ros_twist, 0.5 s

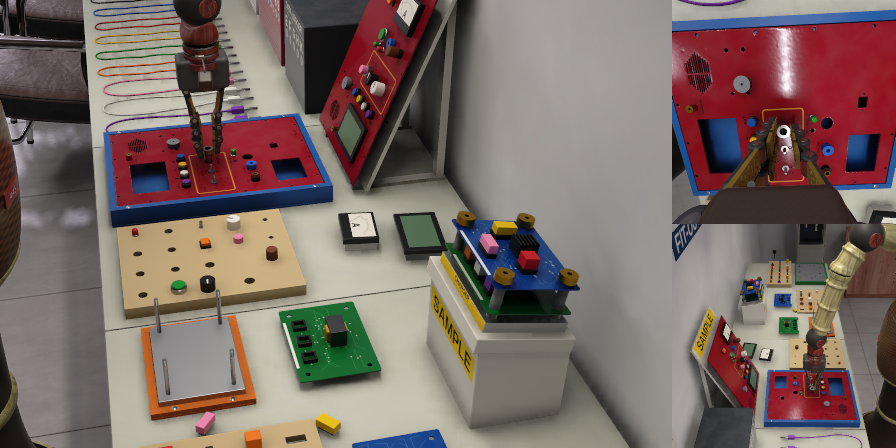R 462 323 892, 0 0 -100, 97 26 0, 18. Base. Camera 736 -1279 1744, -2 84 -54, 100 3 1

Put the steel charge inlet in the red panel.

twist: {linear: {x: 0.000, y: -0.002, z: -0.028}, angular: {x: 0.00, y: 0.00, z: 0.00}}
gripper: {position: 0.000}
cmd_vel: {linear: {x: 0.000, y: 0.000}, angular: {z: 0.000}}
